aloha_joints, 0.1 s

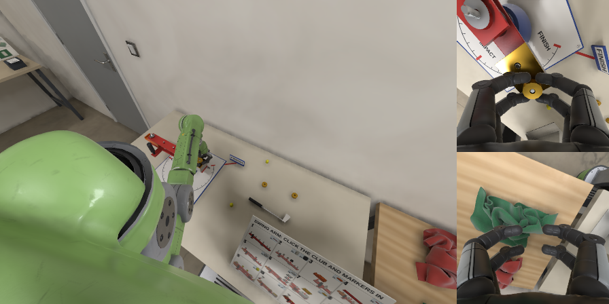R joints 72 -3 80 23 136 125 -44, 226 -645 195, 0 0 -100, -31 95 0, 28, tips 18 -22 130, 18 22 130, -18 22 130, -18 -22 130. L joints 30 -27 96 25 38 -115 152, 427 397 158, 0 0 -100, 81 -59 0, 6, tips 18 11 131, 18 -11 131, -18 -11 131, -18 11 131. Torso joints 813. Base. Camera 96 37 853, 52 31 -79, 51 -86 0
[0.525, -0.477, 1.681, 0.440, 0.669, -2.015, 2.661, 0.05, 0.018, 0.011, 0.131, 0.018, -0.011, 0.131, -0.018, -0.011, 0.131, -0.018, 0.011, 0.131, 1.258, -0.054, 1.394, 0.410, 2.380, 2.179, -0.770, 0.22, 0.018, -0.022, 0.130, 0.018, 0.022, 0.130, -0.018, 0.022, 0.130, -0.018, -0.022, 0.130, 0.813, 0.000, 0.000, 0.000]

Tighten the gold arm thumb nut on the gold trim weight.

[0.524, -0.475, 1.680, 0.439, 0.669, -2.015, 2.661, 0.00, 0.018, 0.007, 0.131, 0.018, -0.006, 0.131, -0.018, -0.006, 0.131, -0.018, 0.012, 0.131, 1.257, -0.053, 1.394, 0.410, 2.380, 2.179, -0.769, 0.23, 0.018, -0.022, 0.130, 0.018, 0.023, 0.131, -0.018, 0.022, 0.131, -0.018, -0.022, 0.131, 0.813, 0.000, 0.000, 0.000]
